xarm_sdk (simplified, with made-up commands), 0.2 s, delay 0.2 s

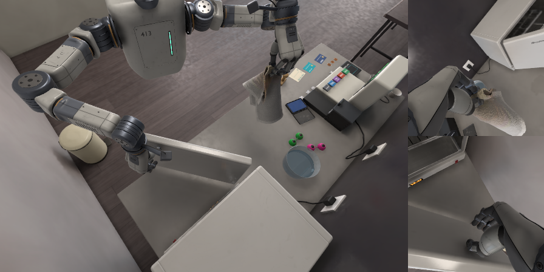R 455 -128 290, -39 44 -81, 52 -62 -59, 31, tips 15 24 124, 21 70 125, 4 71 126, -13 71 122, -27 73 109. L 374 314 463, -1 0 -100, -100 1 1, 0, tips 16 -37 124, 22 -51 126, 3 -48 124, -12 -47 122, -28 -49 110. Camera 722 -90 929, -40 20 -89, 36 93 5
right.set_servo_cartesian([454.6, -127.8, 289.9, -144.1, 0.6, 40.3])
right.set_gripper_position(276)
right.move_thumb(15.0, 24.2, 124.2)
right.move_index(21.2, 70.1, 125.0)
right.move_middle(3.6, 70.6, 125.5)
right.move_ring(-12.7, 70.7, 121.6)
right.move_little(-27.1, 72.8, 109.4)
left.set_servo_cartesian([373.6, 313.8, 462.5, 179.7, -0.2, -90.3])
left.set_gripper_position(0)
left.move_thumb(15.8, -37.3, 124.0)
left.move_index(22.0, -51.0, 125.9)
left.move_middle(3.0, -48.4, 124.5)
left.move_ring(-12.5, -46.7, 122.0)
left.move_little(-27.6, -48.5, 109.7)

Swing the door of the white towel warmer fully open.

right.set_servo_cartesian([395.4, -68.0, 284.7, -141.4, 0.9, 31.6])
right.set_gripper_position(278)
right.move_thumb(15.0, 23.9, 124.4)
right.move_index(21.2, 70.2, 125.0)
right.move_middle(3.4, 70.8, 125.6)
right.move_little(-27.0, 73.0, 109.4)
left.set_servo_cartesian([373.6, 314.0, 462.7, 179.7, -0.1, -90.3])
left.move_thumb(21.5, -80.8, 98.1)
left.move_index(18.0, -22.9, 110.5)
left.move_middle(5.4, -36.8, 117.7)
left.move_ring(-12.4, -46.6, 122.0)
left.move_little(-27.5, -48.5, 109.7)
